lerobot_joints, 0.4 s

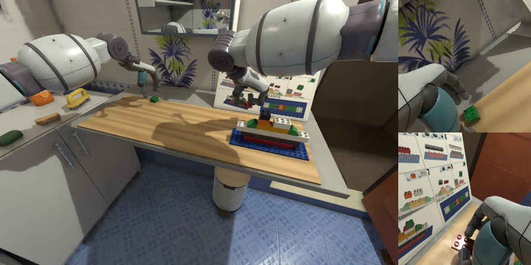R joints 147 18 -111 87 79 -102 150, 857 -65 85, 24 3 -97, 15 -99 1, 13, tips 25 33 134, 26 79 136, 9 55 87. L joints 124 54 -79 77 80 -59 10, 942 399 71, 5 -1 -100, -97 24 -5, 58, tips 22 -18 153, 34 -97 155, 9 -97 155. Torso joints 273. Base. Head 11 38. Camera 264 17 385, 77 16 -61, 20 -98 0
{"right_j1.pos": 146.9, "right_j2.pos": 18.3, "right_j3.pos": -111.3, "right_j4.pos": 87.4, "right_j5.pos": 79.0, "right_j6.pos": -101.6, "right_j7.pos": 149.7, "right_grip.pos": 11, "right_thumb_x.pos": 24.5, "right_thumb_y.pos": 33.4, "right_thumb_z.pos": 134.0, "right_index_x.pos": 26.0, "right_index_y.pos": 79.1, "right_index_z.pos": 135.9, "right_middle_x.pos": 8.8, "right_middle_y.pos": 54.8, "right_middle_z.pos": 86.9, "left_j1.pos": 123.9, "left_j2.pos": 54.5, "left_j3.pos": -78.7, "left_j4.pos": 77.1, "left_j5.pos": 79.9, "left_j6.pos": -59.4, "left_j7.pos": 9.7, "left_grip.pos": 49, "left_thumb_x.pos": 21.6, "left_thumb_y.pos": -18.4, "left_thumb_z.pos": 153.1, "left_index_x.pos": 34.0, "left_index_y.pos": -96.8, "left_index_z.pos": 154.5, "left_middle_x.pos": 9.0, "left_middle_y.pos": -97.3, "left_middle_z.pos": 154.6, "t1.pos": 273.3, "forward.pos": 0.0, "left.pos": 0.0, "turn_left.pos": 0.0, "pan.pos": 11.3, "tilt.pos": 37.8}

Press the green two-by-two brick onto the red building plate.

{"right_j1.pos": 153.3, "right_j2.pos": 31.5, "right_j3.pos": -110.1, "right_j4.pos": 104.5, "right_j5.pos": 73.4, "right_j6.pos": -91.6, "right_j7.pos": 131.2, "right_grip.pos": 0, "right_thumb_x.pos": 24.5, "right_thumb_y.pos": 41.4, "right_thumb_z.pos": 130.0, "right_index_x.pos": 28.0, "right_index_y.pos": 69.1, "right_index_z.pos": 131.9, "right_middle_x.pos": 8.8, "right_middle_y.pos": 54.8, "right_middle_z.pos": 85.9, "left_j1.pos": 123.9, "left_j2.pos": 54.5, "left_j3.pos": -78.7, "left_j4.pos": 77.1, "left_j5.pos": 79.9, "left_j6.pos": -59.4, "left_j7.pos": 9.7, "left_grip.pos": 49, "left_thumb_x.pos": 21.8, "left_thumb_y.pos": -18.0, "left_thumb_z.pos": 152.9, "left_index_x.pos": 33.9, "left_index_y.pos": -96.2, "left_index_z.pos": 154.5, "left_middle_x.pos": 9.5, "left_middle_y.pos": -97.2, "left_middle_z.pos": 154.5, "t1.pos": 273.0, "forward.pos": 0.1, "left.pos": 0.1, "turn_left.pos": 0.0, "pan.pos": 11.3, "tilt.pos": 37.8}
